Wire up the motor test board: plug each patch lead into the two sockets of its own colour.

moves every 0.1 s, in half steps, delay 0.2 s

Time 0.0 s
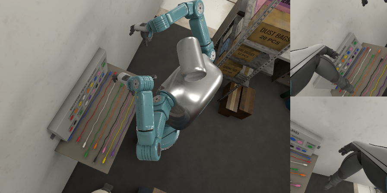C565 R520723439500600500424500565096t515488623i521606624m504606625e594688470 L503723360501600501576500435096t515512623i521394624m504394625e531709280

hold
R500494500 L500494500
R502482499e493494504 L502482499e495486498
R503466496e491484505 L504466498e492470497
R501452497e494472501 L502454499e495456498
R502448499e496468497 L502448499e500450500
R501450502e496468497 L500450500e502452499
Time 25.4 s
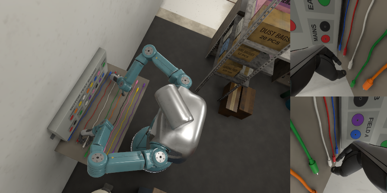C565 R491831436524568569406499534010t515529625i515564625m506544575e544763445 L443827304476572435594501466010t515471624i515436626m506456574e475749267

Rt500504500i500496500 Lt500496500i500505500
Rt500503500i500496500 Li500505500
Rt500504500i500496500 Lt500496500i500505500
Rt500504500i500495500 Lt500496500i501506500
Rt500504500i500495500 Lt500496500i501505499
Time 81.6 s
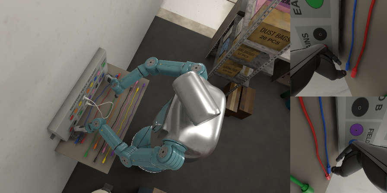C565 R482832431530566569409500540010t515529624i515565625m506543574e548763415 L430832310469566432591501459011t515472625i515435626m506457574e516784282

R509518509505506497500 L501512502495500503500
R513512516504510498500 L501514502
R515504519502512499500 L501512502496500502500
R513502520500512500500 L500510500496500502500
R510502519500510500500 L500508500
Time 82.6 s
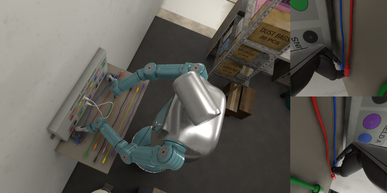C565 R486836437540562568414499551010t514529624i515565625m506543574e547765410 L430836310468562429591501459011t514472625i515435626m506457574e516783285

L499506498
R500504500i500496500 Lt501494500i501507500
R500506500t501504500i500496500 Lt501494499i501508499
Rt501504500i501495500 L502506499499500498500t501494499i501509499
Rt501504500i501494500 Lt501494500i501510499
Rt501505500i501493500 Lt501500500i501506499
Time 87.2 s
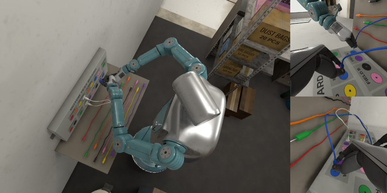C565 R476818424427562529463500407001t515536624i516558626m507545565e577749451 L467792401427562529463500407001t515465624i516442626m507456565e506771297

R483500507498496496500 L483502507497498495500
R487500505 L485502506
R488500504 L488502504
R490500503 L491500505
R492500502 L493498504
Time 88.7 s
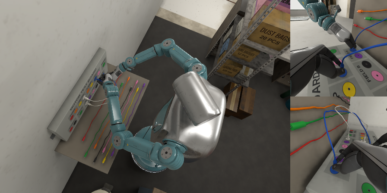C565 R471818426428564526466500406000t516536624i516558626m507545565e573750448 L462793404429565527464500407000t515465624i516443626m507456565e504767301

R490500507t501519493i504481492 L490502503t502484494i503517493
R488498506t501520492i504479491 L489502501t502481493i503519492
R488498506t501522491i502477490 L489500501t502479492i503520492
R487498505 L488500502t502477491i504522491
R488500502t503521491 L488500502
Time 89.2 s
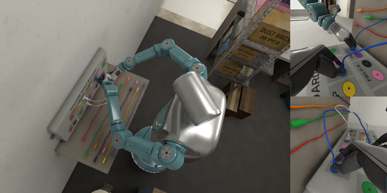C565 R470818427428563527465500406000t516537624i526556626m507545563e572750448 L461793404429565527464500407000t516464624i516443626m507455563e504767301

L487502500
Lt502478491i503523490
L489502501
Rt506521492
Rt505516494i501483493 Lt501484494i501518493
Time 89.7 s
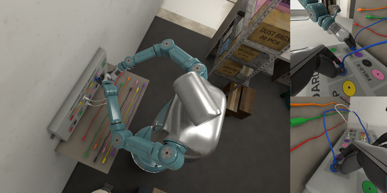C565 R470818427428564526466500406000t513538623i518557626m507545563e572750448 L460793404429565528464500407000t516463624i518443626m507455563e504766301

Rt501506498i500494498 L494502501t501495498i500506498
R495500503t499500500i500501500 L496502500t500501500i500499500
R498500501t499499500i501501500 L497502499t500501500
R504502498t499498500i501501500 L500500500t500501500i500498500
R511506494501502502500t499497500i500502500 L508500498501500502500t500502500i500498500
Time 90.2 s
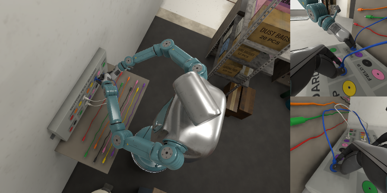C565 R469818427428564527466500406000t514537624i517559626m507545563e572750448 L460793404429565527464500407002t516465624i518441627m507455563e504767301

R518508491t500497500i500503500 L518500495502502504500t500503500i500498500
R521506489501504502500t500497500 L523500492503502505500
R522502491501504502500i500501500 L520502492503502505500t500501500
Rt501500500i499500499m500499504 L513502495t500499500i499499499m500501505
R504502498i498500499m500498507 Li498500499m500502507
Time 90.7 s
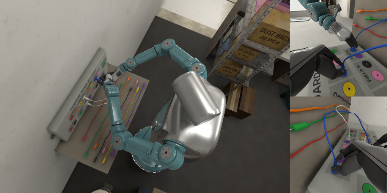C565 R473819425427562529463500407006t513533624i518562626m507545563e575750449 L464793403427562529463500407006t516468624i518438627m507455563e505770298

R500500500t501500500i498500499m500499508 Lt499500500m500501509
R500500500m500500506 Lm500500503
Rt501501500i499497500m500501505 Lt500498500i500503500m499499505
Rt501504500i500496500 L499500498t500496500i500505500
R499502503i500495500 L498502496i500506500
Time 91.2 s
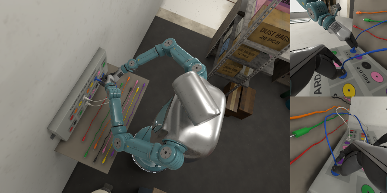C565 R474819425427562529463500407005t514533624i516562625m507543572e576750450 L465793403427562530463500407005t515467624i516438626m507457571e505770298

Ri500495500 Lt500496500i501506500m500500501
Rt500503500i501495500 L498500501t500496500i501506499
Ri500499500 L498500501i500501499
Rt500501501i500501500 Lt500498499i500505498
R498500501t500503499i501494498 Lt500494498i501508498m500500498
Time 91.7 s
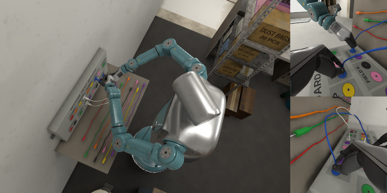C565 R474819425427562529463500407000t515537624i516556626m507544574e576750449 L465793402427562530463500407000t515463625i516445626m506457575e505770298

R496500502t501508497i502488496m500500497 L496500502m500500497
R495498503t501509496i502487495 L492500502m500500497
R489496506t501510497i502488496m500500497 L488498502i501508497m500500497
R483494511t501511497i502488496m500500497 L480498501t500494498m500500497
R476492515t501512496i502487495m500500497 L474498502
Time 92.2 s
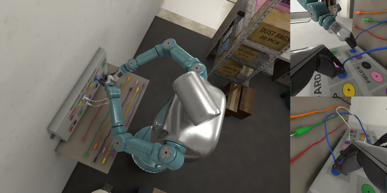C565 R474819425427562529463500407000t515537624i516554625m507544571e575750449 L464793403427562530462500407000t516463624i516446626m506456572e505770298

R469492518m500500497 L468500503m500500498
R464492521m500500497 L462502502
Ri502489496m500500497 L466504500
R469494523503504505500t498509497i501494498m500500497 L468504499
Rt498507498i501495499m500500499
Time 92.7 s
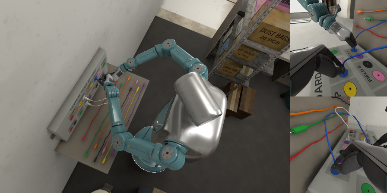C565 R473818426428563527464500407000t518536624i517552625m507544567e573750448 L463792403428562531462501408000t517462624i516447625m506456568e504768299

R474496523
Rm500500502
R476496519i500494498 L470504500t499495499i501505499
R491494509501510502500t497503499i499498499m500500503 L491500496499494503500t499498500i500502500
R508492498501518502500t497497500i499506500m500500505 L517492489499490503500t500501500i500500499
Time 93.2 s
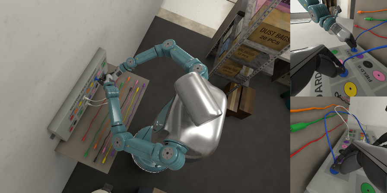C565 R472818426427563528464499407000t518536624i517553625m507544567e573751448 L463792403428562530462501408000t518462624i517446626m506456568e504768299

R520488487499526503500t497493500i498511500m499500506 L542476473500480500500i500500499
R533484481498534501500t499492500i499511500m500500502 L559462453501470497500t501504500i500498499
R538484482497538499500m500500502e483456507 L536458427503462496500t500508500i499491500m500500502
R532486492496538497500i500503500m500500502 L499468408503460496500t499509500i499489500m500501503
R525490500496538497500 L471484398503460496500t498506500m500501504
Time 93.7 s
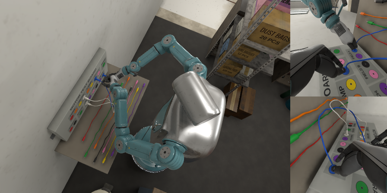C565 R478815423435562544442498418010t515529624i515565625m507544572e572741451 L472785393424563516481501402000t517465624i516444625m506456569e510776295

R523494506496538497500 L461492396501460497500i499495501m500500502
R522494511497538499500 L460496397501460497500m500500502e500512453
R520494517497538499500 L458500398501460497500m500499502e494504449
R520496521497538499500 L455500397501460497500e495502451
R519498524497538499500 L455500397503460496500
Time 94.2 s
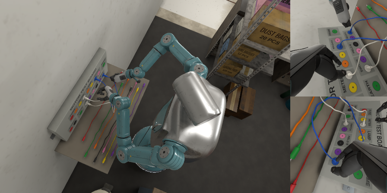C565 R485813426455565561418497443011t515528624i515565625m506544574e571740451 L462783365425565489517503401010t516471624i515435626m506457573e511780282

R517500525497538499500 L455500397502460495500
R515502524497538499500e484506490 L456500399500460496500
R515508524496538497500 L455504402501460497500
R512512523496538497500 L456512408501460497500
R511516521497538499500 L463532420501460497500
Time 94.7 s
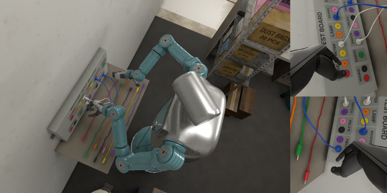C565 R491813433479568571403496475011t515528624i515565625m506544574e569742449 L451783337436568465551504414011t516472624i515435626m506456574e511781271

R509518522497538499500 L469554437501462497500
R507522521497538499500 L477580456501462497500
R507524521497538499500 L482598469503462496500
R507528521497538499500 L484608479503462496500
R506528520497538499500e475520470 L484608479501462497500e517510532
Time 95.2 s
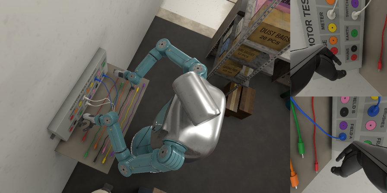C565 R494820439508570571401497513011t515528624i515565625m506544574e564748444 L443803320456571444580502440011t516472624i515435626m506456574e516785270

R505526518497534499500 L485602481501466497500e508502532
R504522516497530499500 L486588482501470497500e499498528
R504518512499522498500 L492566489501478497500e497498524
R502510508500514500500 L496542493502486499500
R502504504 L498520496
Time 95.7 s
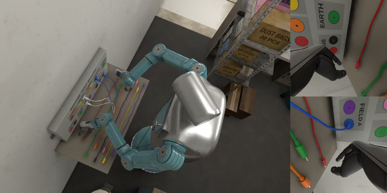C565 R496825443526571565408499538011t515528624i515565625m506544574e559753438 L441824315474571435593500463011t516472624i515435626m506456574e518786278

R500502500500502500500 L499506498500498500500
hold
R500500500
R501502502 L500502500
R500512500504500498500 L501512502496500502500
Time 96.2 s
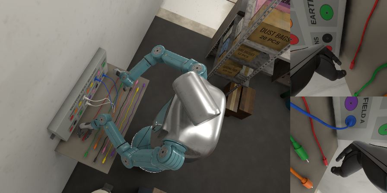C565 R496826443528571564409499541011t515528624i515565625m506544574e559754437 L441827315476572435594501466011t516472624i515435626m506456574e518786279

R499526498509500495500 L504526503493500504500
R498536496512498494500 L505536504488500504500
R498540496512498494500 L504538503487500505500
R498534496511500494500 L502532504487502505500
R499524498507500496500 L501524502490502503500
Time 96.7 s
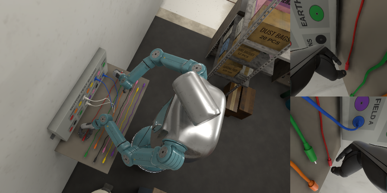C565 R496834443531564570409499541011t515528624i515565625m506544574e556759431 L442834315473565429594501466011t516472624i515435626m506456574e519786283

L500512500496500502500
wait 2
R500502500 L500504500
R500504500
L500504500t501500501
hold
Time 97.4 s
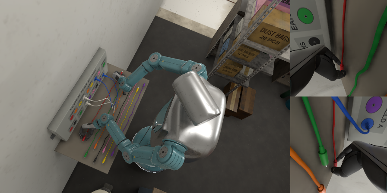C565 R496836443531562572409500541011t515528624i515565625m506544574e555761428 L442836315472562427594501465011t514471624i515435626m506456574e519785285

R500504500500500500500 Lt502500501
L499504498
Rt501502500i500498500 Lt502496500i501504500
Rt501505500i500495500 Lt502493500i501506500
R500506500 L499506498i501507500
Ri501494500 Lt501493499i501508499
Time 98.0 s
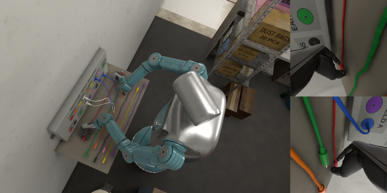C565 R496836443531562572409499541009t514530624i515564626m506544574e555761427 L441836315472562427594501465007t514468625i515436626m506456574e519785286

Rt501504500i501493500 Lt501493499i501509499
Rt501504500i501493499 Lt501493499i501509499
Rt500504500i501491499 Lt501499500i501510499
Rt500504500i501490499 Lt501497499i501509497
Rt500504500 Lt501492497i502513495m500500497
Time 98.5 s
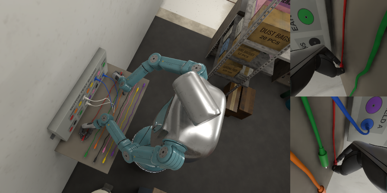C565 R496836443531562572409499540002t515535624i515561627m506544574e555761427 L441836315472562427594502465001t514464625i515440627m506456574e519785286

Rt501502499i501492497 Lt502487496i503515494
R506504499t501507498i502489496m500500498 L504504495t502488496m500500497
R517486493499500498500t502511496i503485494m500500497 L514488493t502488496i503516495m500500497
R531464486501500497500t502512496i503484494m500500497 L528468488m500500497
R555450476504500498500t501511496i502488496m500500497e519474540 L550454479497500499500t501490497i502513496m500500497
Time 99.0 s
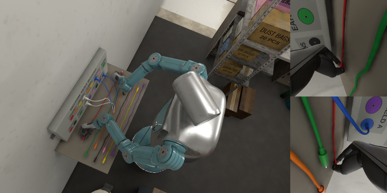C565 R498834442531562572408499540000t515535624i516557626m506544572e555761429 L443835315472562427594501465000t515463624i516441626m506456570e520786284

R580452463504502498500m500500497e525478539 L574454468494498501500t501491497i501512496m500500497
R594460455505502497500t501512496i501487495m500500497e528490533 L590460464t501489497i501513496m500500497
R594464455i502487495m500500497e528498524 L592466465495500503500t502487496i502514495m500500497
R583472461505500497500m500500497e522504516 L580474467m500500497
R567478465e491482505 L567478472496498500500
